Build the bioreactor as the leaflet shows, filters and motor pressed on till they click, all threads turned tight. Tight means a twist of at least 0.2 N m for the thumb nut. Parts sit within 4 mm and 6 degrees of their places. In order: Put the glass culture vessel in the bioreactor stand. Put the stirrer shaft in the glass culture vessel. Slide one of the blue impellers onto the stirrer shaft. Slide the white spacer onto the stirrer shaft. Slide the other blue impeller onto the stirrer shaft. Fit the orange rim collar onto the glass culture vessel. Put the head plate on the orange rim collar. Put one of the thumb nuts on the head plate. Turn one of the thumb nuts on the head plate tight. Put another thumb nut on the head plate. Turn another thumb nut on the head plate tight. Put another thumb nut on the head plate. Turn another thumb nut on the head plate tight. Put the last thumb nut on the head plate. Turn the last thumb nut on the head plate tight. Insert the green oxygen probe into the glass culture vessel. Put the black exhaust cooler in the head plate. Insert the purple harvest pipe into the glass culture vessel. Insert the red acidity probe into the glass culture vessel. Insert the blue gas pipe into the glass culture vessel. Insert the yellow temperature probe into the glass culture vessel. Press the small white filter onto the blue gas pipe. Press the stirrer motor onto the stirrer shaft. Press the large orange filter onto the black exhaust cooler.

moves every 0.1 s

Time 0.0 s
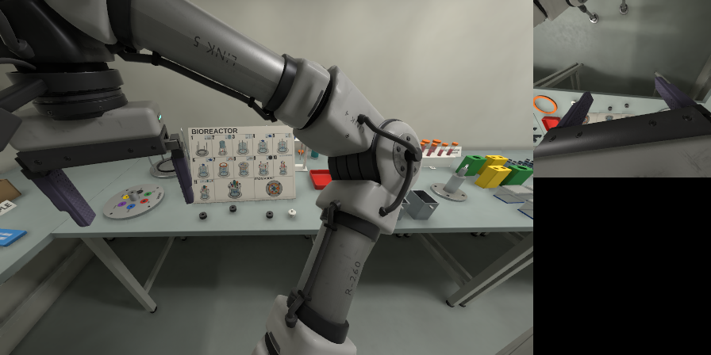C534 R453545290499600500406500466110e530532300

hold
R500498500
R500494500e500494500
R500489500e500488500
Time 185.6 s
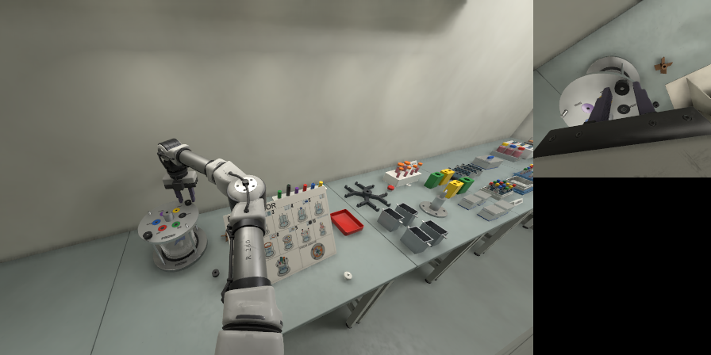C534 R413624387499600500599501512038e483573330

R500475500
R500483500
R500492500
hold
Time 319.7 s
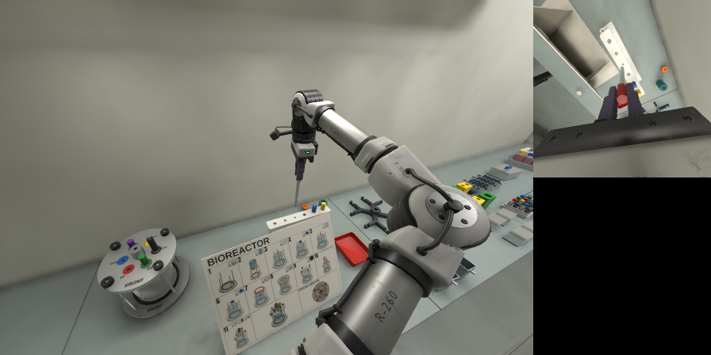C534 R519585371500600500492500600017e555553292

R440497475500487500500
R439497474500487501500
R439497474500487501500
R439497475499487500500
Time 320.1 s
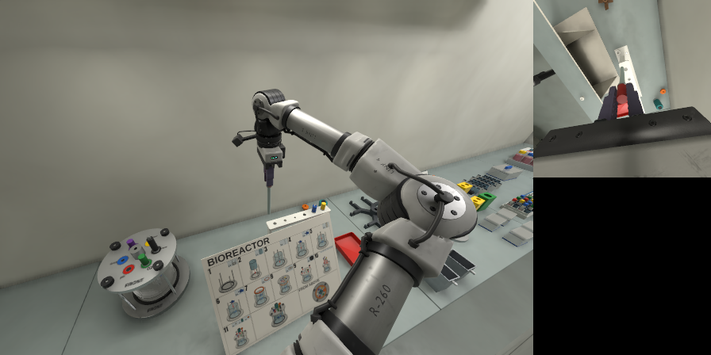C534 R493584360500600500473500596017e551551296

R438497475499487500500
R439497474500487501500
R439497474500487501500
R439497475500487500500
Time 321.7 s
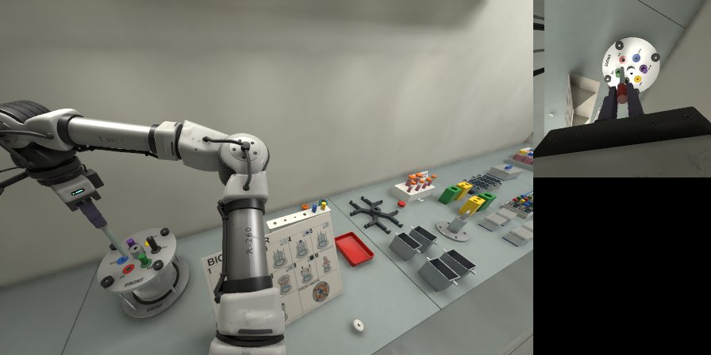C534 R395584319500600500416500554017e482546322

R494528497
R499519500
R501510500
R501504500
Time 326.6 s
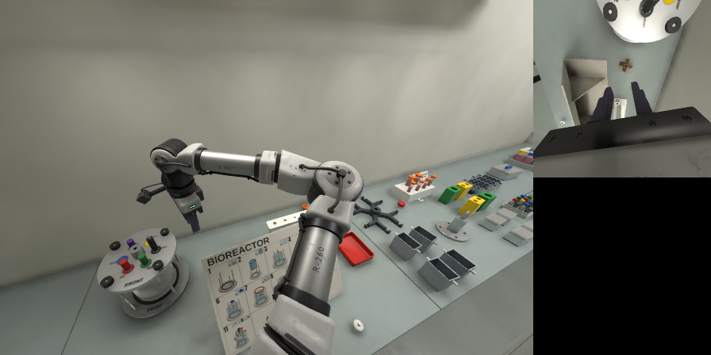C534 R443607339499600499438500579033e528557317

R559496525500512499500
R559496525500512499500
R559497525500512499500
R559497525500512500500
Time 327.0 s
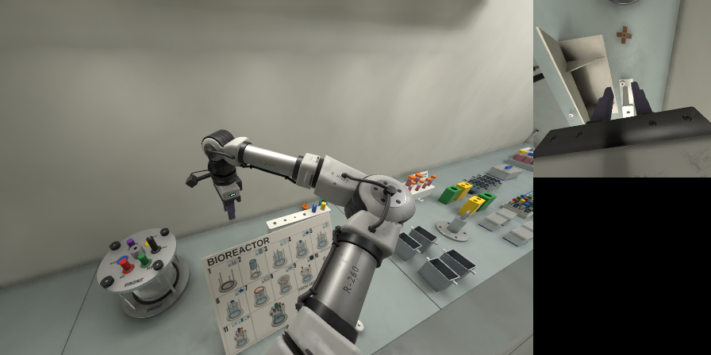C534 R469605350499600499453500588033e545559307

R559497526500512500500
R559497526500511499500
R559497525500511499500
R560497525501512499500
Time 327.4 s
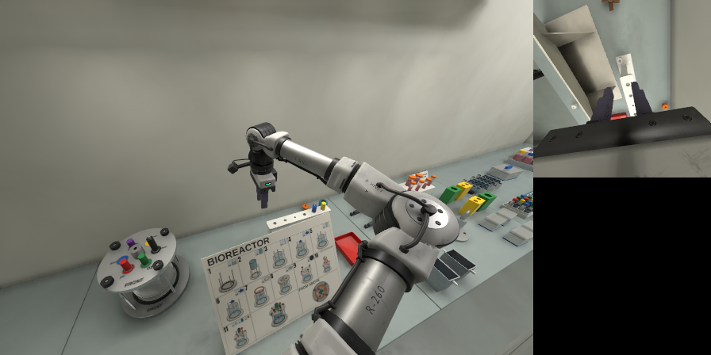C534 R495604361499600499469501595033e555561297

R560497525501512499500
R559497525500512499500
R559497526500512499500
R559497526500512499500
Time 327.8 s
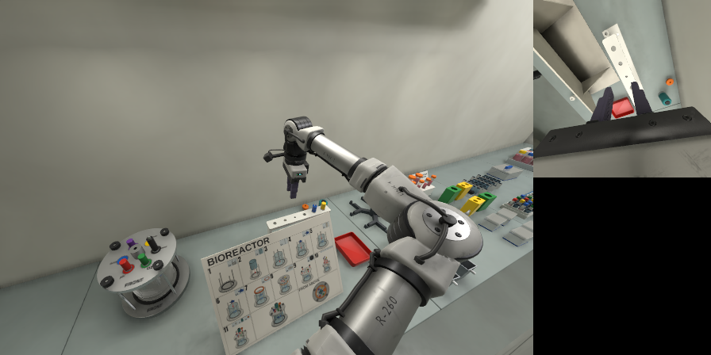C534 R521602371500600499487501599033e559561292

R557498525500511499500
R551505522501510499500
R543514519501509499500
R529525513500506500500
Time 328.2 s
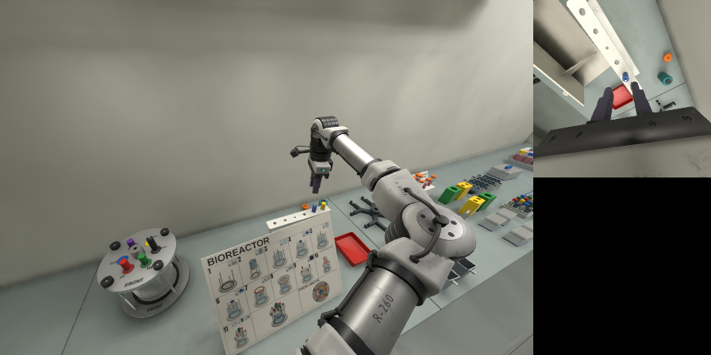C534 R542606380500600500501500600033e559563293

R515531508500503500500
R505527503
R501517501
R499509500
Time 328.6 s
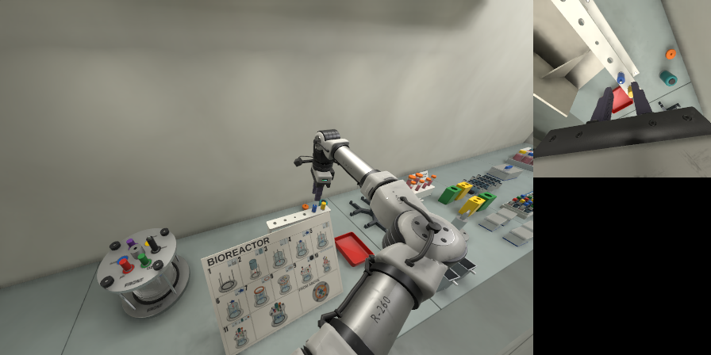C534 R544616381500600500503500600033e560569294

R499505500
R500502500
hold
hold
R500504499
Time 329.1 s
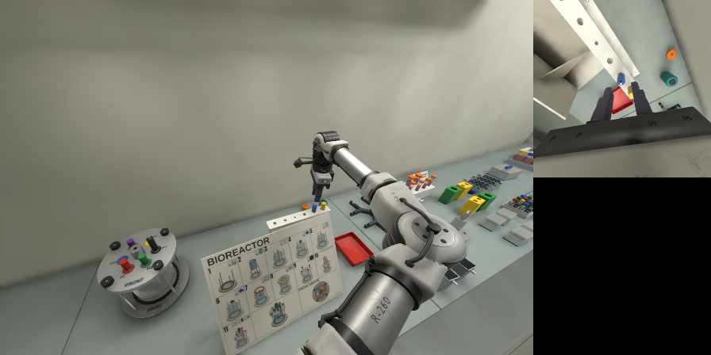C534 R544616381500600500503500600033e560569294

R500510499
R500517499
R500522499
R500524499
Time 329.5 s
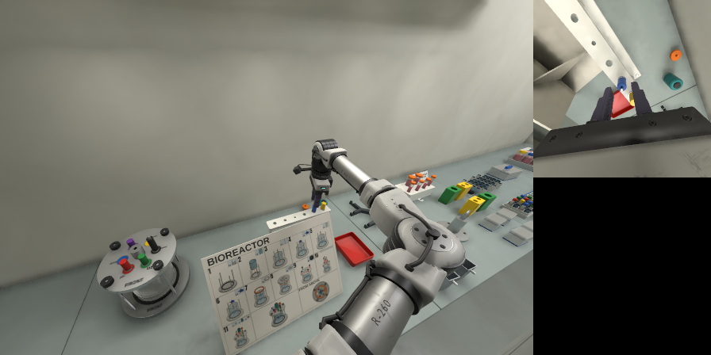C534 R544624381500600500503500600033e561573293

R500523499
R500518499
R500512500
R500506500
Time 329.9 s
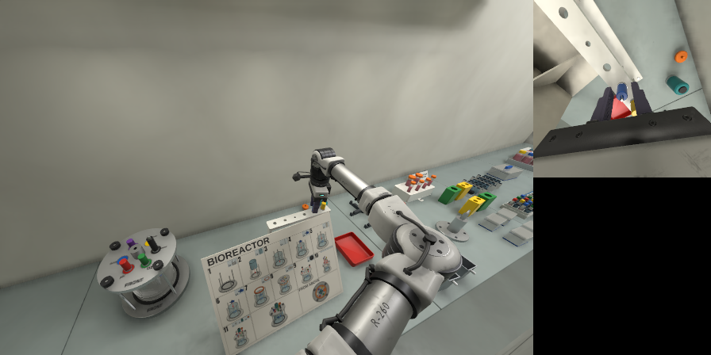C534 R544631381500600500503500600033e562576293

hold
hold
R500500500500500500468
hold
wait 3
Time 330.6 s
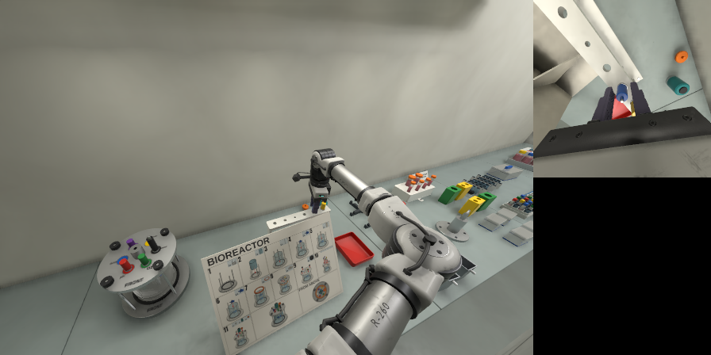C534 R544631381500600500503500600023e562577293

hold
hold
hold
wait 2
R500493500
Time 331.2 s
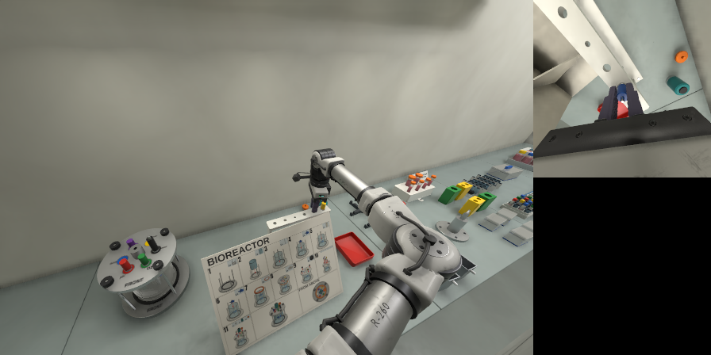C534 R544631381500600500503500600016e562577293

R500483500
R500467500
R500454501
R501444501
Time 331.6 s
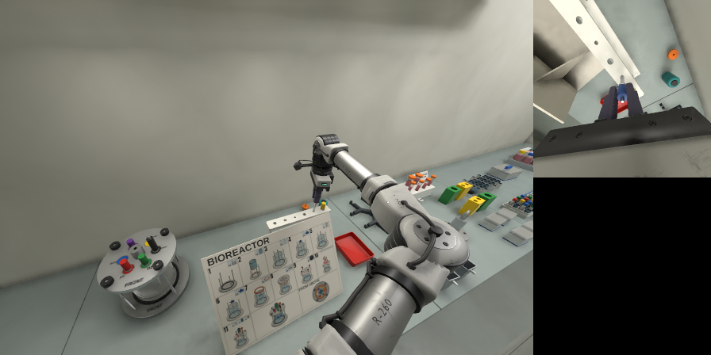C534 R544616381500600500503500600016e561570293

R501438501
R500437500
R497440499
R487450496500501499500
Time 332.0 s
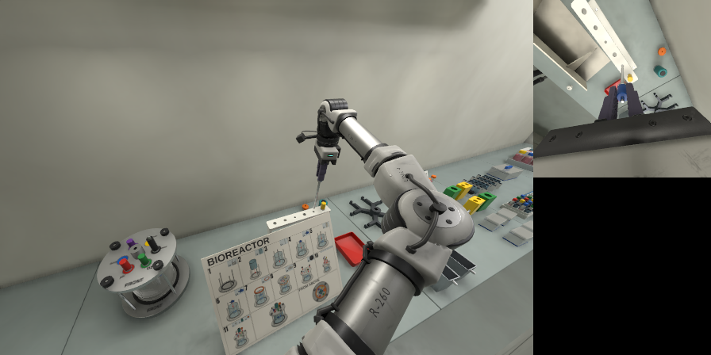C534 R543589380500600500503500600016e556558295

R474462492
R460477486500500500500
R448488481
R442493479
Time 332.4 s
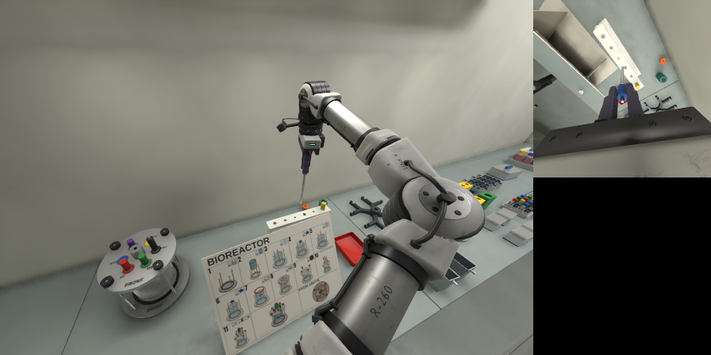C534 R524580374500600500503500600016e553551293

R440495479
R439495479
R439495478
R439495478
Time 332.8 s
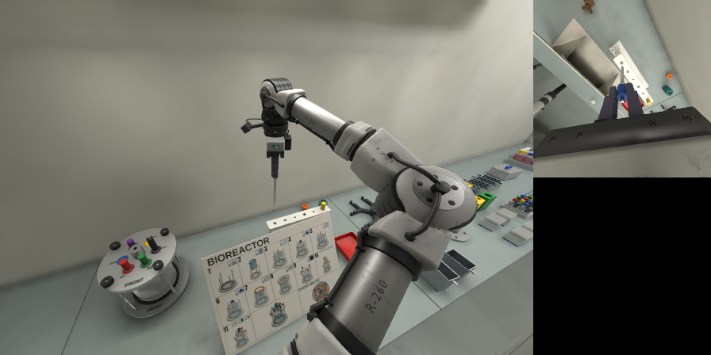C534 R498578364500600500503500600016e550547295

R439495479
R438495479e478486512
R439495479e476488514
R439494479e474499522
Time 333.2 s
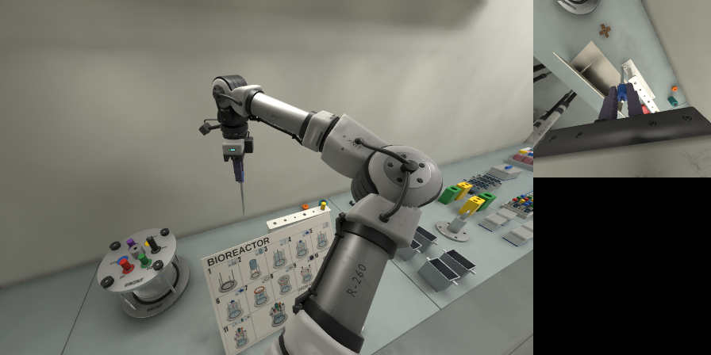C534 R472576356500600500503500600016e541542300

R440494479e471501523
R440495479e466495520
R439495479e462501523
R439495479e459502523
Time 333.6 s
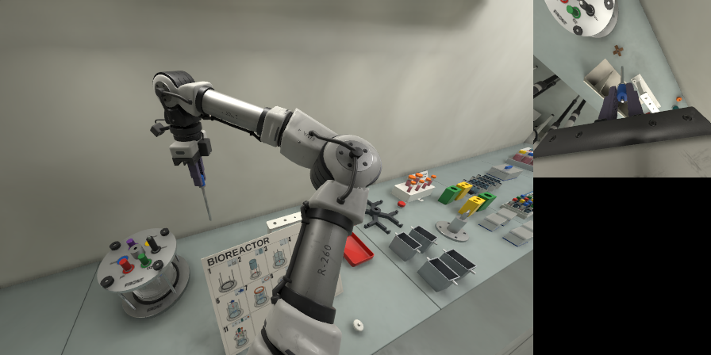C534 R445573346500600499503501600016e526541310

R439495479e456495517
R439494479e452495515
R439494479e449503516
R440495479e447502512
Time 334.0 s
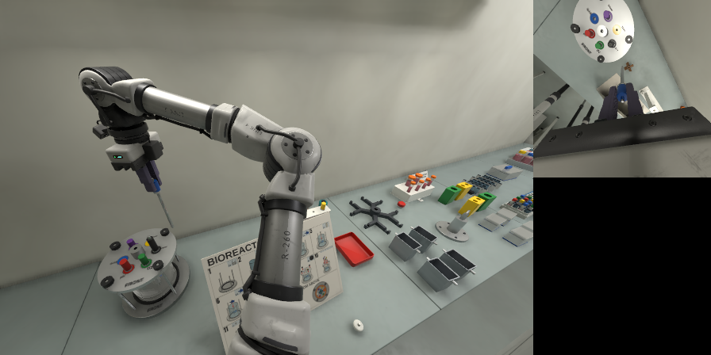C534 R419571337500600499503501600016e505541318

R441497480501500500500e447497505
R444501480
R448507481
R451517483
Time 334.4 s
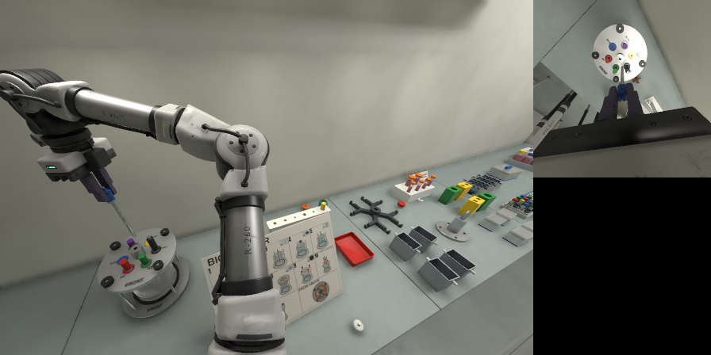C534 R395573329500600500503500600016e483540319

R456525485
R469532489
R483533494
R494527498
